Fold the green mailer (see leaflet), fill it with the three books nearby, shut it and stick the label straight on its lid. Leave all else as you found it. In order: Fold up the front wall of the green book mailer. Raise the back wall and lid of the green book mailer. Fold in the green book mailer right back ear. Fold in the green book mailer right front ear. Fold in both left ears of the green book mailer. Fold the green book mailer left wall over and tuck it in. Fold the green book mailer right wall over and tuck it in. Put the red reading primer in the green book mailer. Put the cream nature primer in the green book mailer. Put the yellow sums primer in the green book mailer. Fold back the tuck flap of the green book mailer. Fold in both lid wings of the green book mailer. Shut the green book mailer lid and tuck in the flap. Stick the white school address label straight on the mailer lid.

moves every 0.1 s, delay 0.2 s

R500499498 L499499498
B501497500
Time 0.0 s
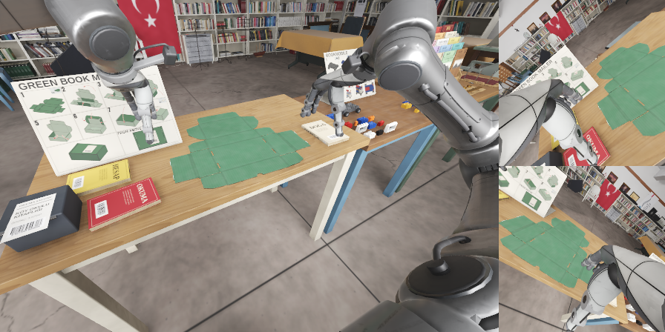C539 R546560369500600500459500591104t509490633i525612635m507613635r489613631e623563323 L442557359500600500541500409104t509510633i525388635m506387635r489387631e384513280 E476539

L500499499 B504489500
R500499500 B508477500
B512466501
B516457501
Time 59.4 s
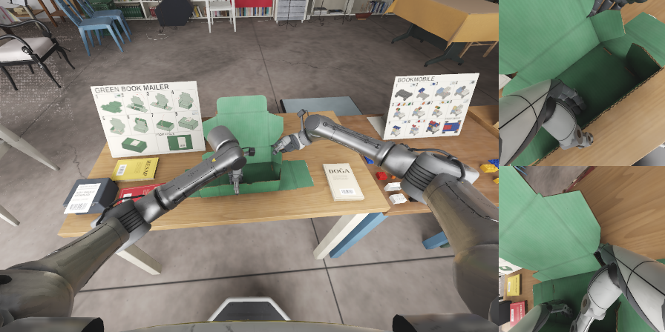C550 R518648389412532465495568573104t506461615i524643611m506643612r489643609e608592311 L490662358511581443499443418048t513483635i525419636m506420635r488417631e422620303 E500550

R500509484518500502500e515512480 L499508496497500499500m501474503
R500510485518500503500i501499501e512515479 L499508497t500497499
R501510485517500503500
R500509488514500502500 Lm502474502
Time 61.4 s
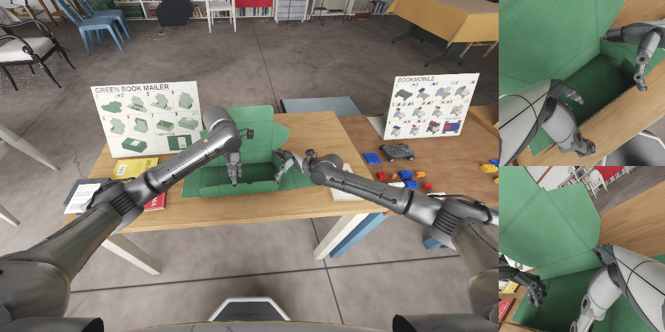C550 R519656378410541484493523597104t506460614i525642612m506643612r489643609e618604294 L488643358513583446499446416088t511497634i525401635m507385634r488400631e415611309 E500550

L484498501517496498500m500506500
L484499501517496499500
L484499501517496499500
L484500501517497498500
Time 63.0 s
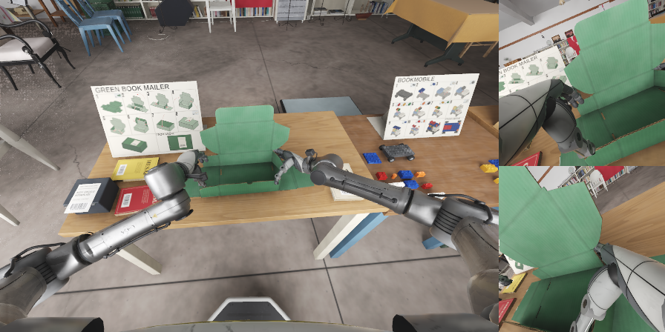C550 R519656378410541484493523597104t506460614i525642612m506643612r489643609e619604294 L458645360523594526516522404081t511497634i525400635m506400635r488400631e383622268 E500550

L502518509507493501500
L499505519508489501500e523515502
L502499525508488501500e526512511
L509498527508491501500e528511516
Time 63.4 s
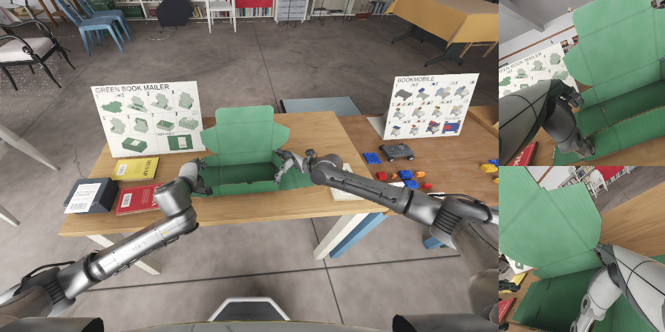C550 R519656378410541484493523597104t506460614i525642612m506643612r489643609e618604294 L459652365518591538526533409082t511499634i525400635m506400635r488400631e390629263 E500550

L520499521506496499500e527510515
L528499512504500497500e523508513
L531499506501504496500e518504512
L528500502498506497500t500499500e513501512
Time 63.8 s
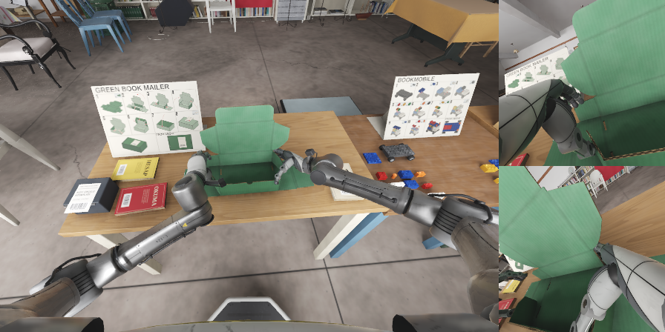C550 R519656378410541484493523597104t506460614i525642612m506643612r489643609e618604294 L466652372517588545531538413082t511498634i525400635m506400635r488400631e401633269 E500550

L518500500498504498500e507499508
Le503500504
Ri499499500 Lt500501500
hold
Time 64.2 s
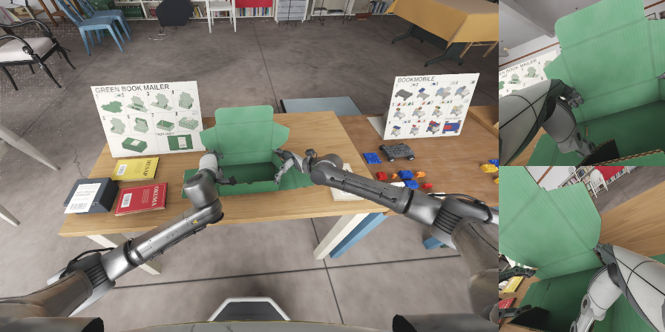C550 R519656378410541484493523597104t506460614i525642612m506643612r489643609e618604294 L474652373522588542527536411080t511496634i525400635m506400635r488400631e404633272 E500550

L496499500500501500500t500502500
L481496500498503500500
L464493499495506499500t500502500
Ri500500501 L458491499492508497500e453472499
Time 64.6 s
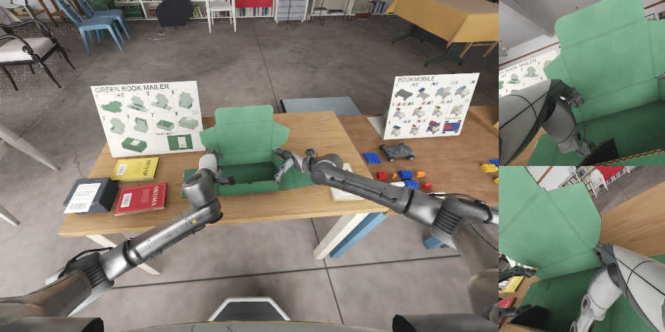C550 R519656378410541483493523597104t506460614i525642612m506643612r489643609e618604294 L471651373522589540526535410081t511497634i525400635m506400635r488400631e400632272 E500550

L460491501490507495500e454467503
Rt500502501 L468491502489506493500
L475492504488506492500
L482494515487506493500
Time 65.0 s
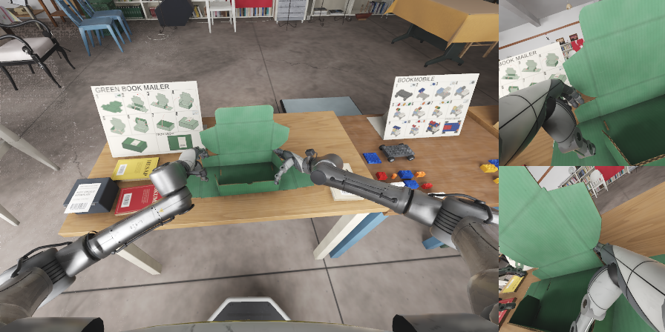C550 R519656378410541484493523597104t506460614i525643612m506643612r489643609e618604294 L456648372532591525518520404082t511498634i525400635m506400635r488400631e382619272 E500550

L488499525487505495500
L497510524490504497500
Rt500502502 L505520514495502498500
L509520500499500500500
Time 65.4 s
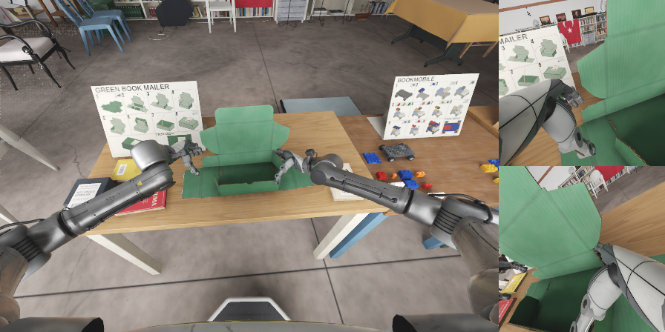C550 R519656378410541484493523597104t506460614i525643612m506643612r489643609e618604294 L451649380541591506511502401082t511498634i525400635m506400635r488400631e377608281 E500550

Ri500498501 L510515489501499502500
L509510481502499505500
L510506479504498507500
L514503482505495509500e514517493
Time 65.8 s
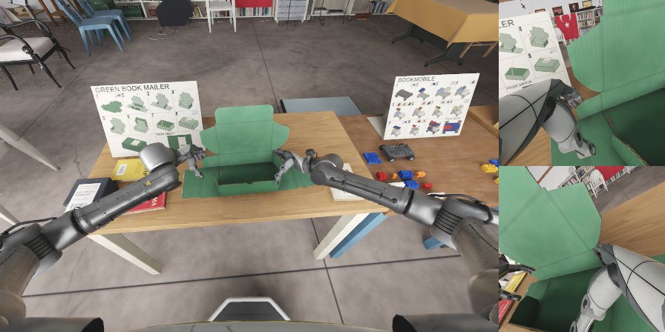C550 R519656378410541484493523597104t506460614i525642612m506643612r489643609e618604294 L455656376537592507511503401083t511498634i525399635m506400635r488400631e381613280 E500550

Ri501500500 L519501487506492511500e523519500
Ri500501500 L527500492504492511500i500502500
Ri500501499 L533499497502494510500i500503500
L535499502501496509500
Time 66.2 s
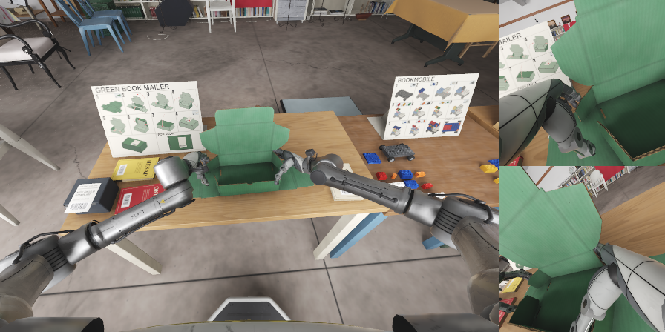C550 R519656378410541483493523597104t506460614i525642612m506643612r489643609e618604294 L461657372524596516520512403083t511498634i524399635m506400635r488400631e389621278 E500550

L534499504500498507500i501502501
L531500505500499504500
L529500506502499502500i502500501e525503516
Ri500499501 L528500506i502499500
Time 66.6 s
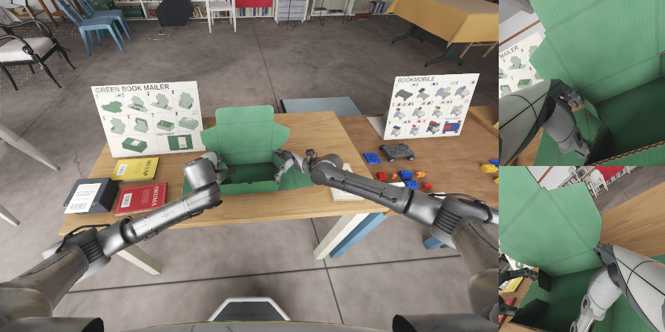C550 R519656378410541484493523597104t506460614i525643611m506643612r489643609e618604294 L474657373514597518523514404080t511498634i524402636m506400635r488400631e403625286 E500550

L526499505502500500500
Ri500499502 L516500503i501497499
Lt500495500i499501500m500502500
Lt500490500i499504500m500503500
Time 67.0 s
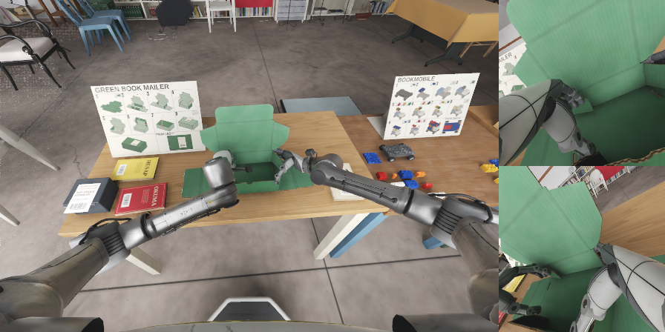C550 R519656378410541483493523597104t506460614i525643611m506643612r489643609e618604294 L484657375513597520524517404081t511498634i526401636m506400635r488400631e411626290 E500550

Lt500492500m500502500
Ri501497502 Lt499498500i500502500
Lt499503500i500499500m500499500
Lt499504500i500498500m500498500
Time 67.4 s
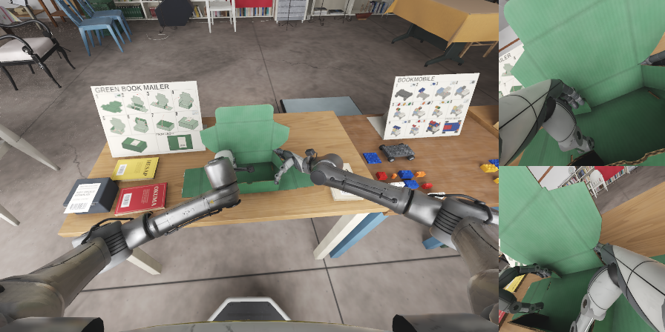C550 R519656378410541484493523597104t506460614i525644611m506643612r489643609e618604294 L484657375513597521523517404069t512489634i525405636m506403635r488400631e411626290 E500550

L499500499t499504500i500498500
Lt499504500
L499500500i500499500
Ri500498501 L499500500t499503499
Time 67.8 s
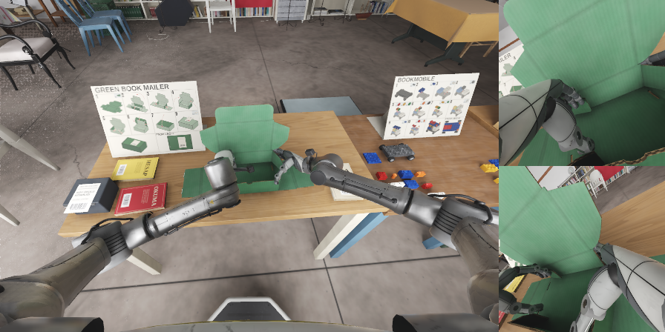C550 R519656378410541484493523597104t506460614i525643612m506643612r489643609e618604294 L484657375513597521523517404074t511493634i525403636m506402635r488400631e411626290 E500550

hold
Rt500503502i499498501 Li500499500
Lm500498500
L488498496500501499500t500502500
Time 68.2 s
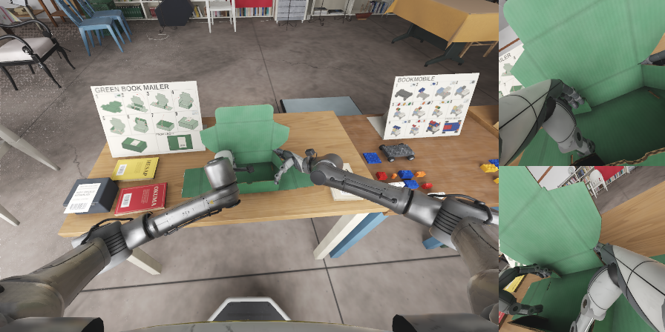C550 R519656378410541484493523597104t506460614i525642612m506643612r489643609e618604294 L484657375513597521523517404077t511495634i525402636m506402635r488400631e411626290 E500550

L469496490499503496500t499503500i500499499r500499500
L454494485499506496500t499504500i500498499m500497500r500498500e450489477
L449493484502508498500i500497500e445483474
L450492486505509499500e447481471
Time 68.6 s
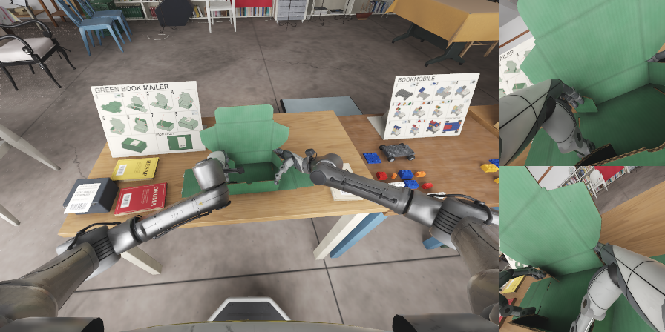C550 R519656378410541484493523597104t506460614i525642612m506643612r489643609e618604294 L470655371518596519518516403082t511498634i525400635m506400635r488399631e399625284 E500550

Ri500499501 L451491487506509501500e450479469
L462492489505507501500e463481476
Ri500500501 L482496494
hold
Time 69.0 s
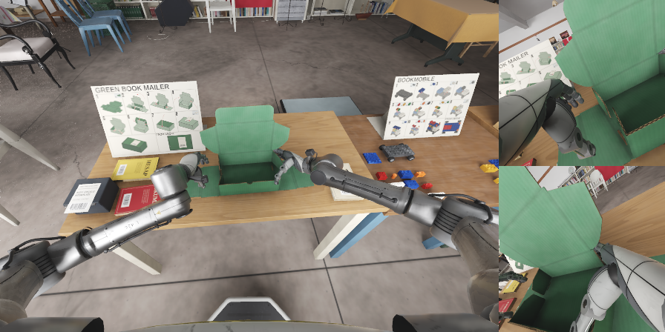C550 R519656378410541484493523597104t506460614i524642612m506643612r489643609e618604294 L454652367519595524507523403084t510499634i525399636m506399635r488398631e379616271 E500550

L501500501500500500500
Ri501499502
hold
Ri501498501 L497499500502504501500t501496500i500503500m500504500r500504500
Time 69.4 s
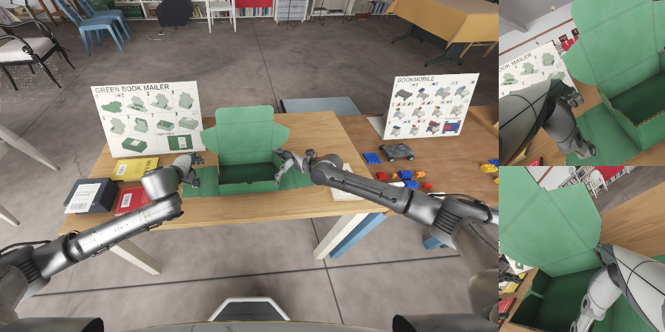C550 R519656378410541484493523597104t506460614i525643612m506643612r489643609e618604294 L452652366520595525507524403084t510499634i525399636m506399635r488398631e377616271 E500550

L491497503505511502500t501493500i500506500m500507500r500507500
Rt500503503i500498501 L487495505507515502500t502490500i500509500m500510500r500510500
L486494506508516502500t502489500i500510500m500511500r500511500
L486495506508517502500t501495500i500510500m500505500r500505500
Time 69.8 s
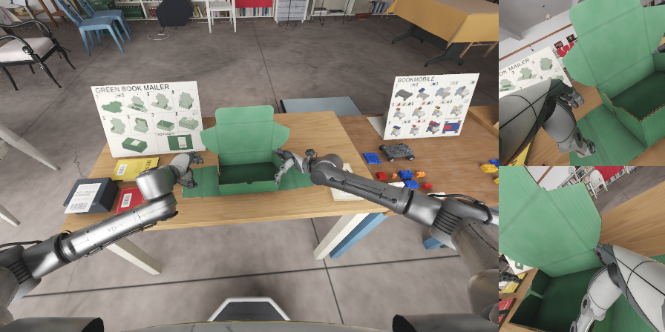C550 R519656378410541484493523597104t506460614i525642612m506643612r489643609e618604294 L449651368521593528490531405068t512491634i525406636m506407635r488407631e373611269 E500550

L486495505508517502500t501496500i500504500m500505500r500505500
L486494506508517501500t500501500i500500499m501500500
L486494506508517501500t500491500i500504500m500504500
R499503496507500501500 L486494506508517502500t500499500i500502500m500501500
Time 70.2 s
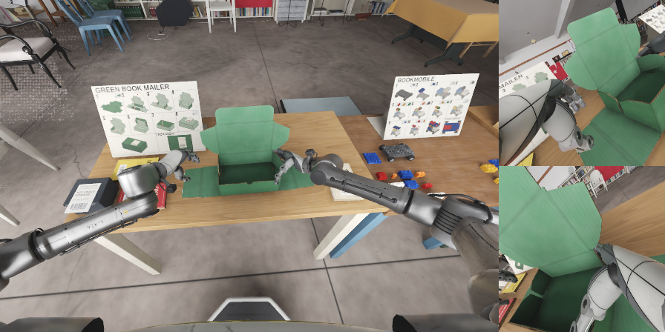C550 R519656378410541484493523597104t506461615i525643612m506643612r489643609e618604294 L444649371525591533469540414058t513486634i525412635m506412635r488413631e365603267 E500550

R500500492512500502500 L486495505508517502500t500496500i500503500
R500498489516499503500 L486498506508517501500t500502500i500499500m500501500
R500497489517500503500 L486503506508517500500m500501500
R500498489518500502500 L485512506507517498500i500499500
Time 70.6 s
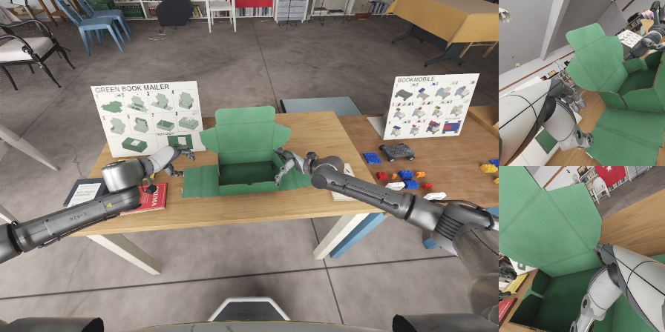C550 R520654376410542488492512599104t506461615i524642612m506643612r489643609e620607290 L438647373532588537448548430052t513483634i525415635m506414635r488413631e361594269 E500550

R500498489518500503500i501499500 L485521505507517495500
R499499492514499503500 L489528505506515493500
R499502496509499502500i501499500 L496530505504512494500
Rt500503502 L505523506502509496500
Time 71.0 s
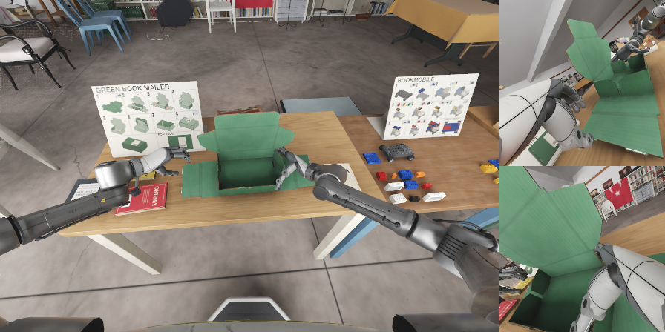C550 R520651373409542496492493599104t506461615i525642612m506643612r489643609e620613282 L433655376546581536436558450054t513484634i525414635m506415635r488413631e364596273 E500550

L515510506501505499500
R499505499 L520502505500503500500
L522499504500502500500
L520495502499500501500
